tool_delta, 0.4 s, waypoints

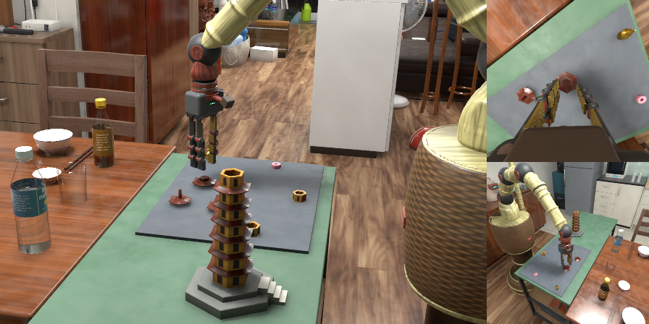R -85 569 1472, 1 100 -1, 65 0 76, 39. Base. Camera 649, 1 37 93, 100 -2 0

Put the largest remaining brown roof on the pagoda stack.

R499496537500501500499 B500500500
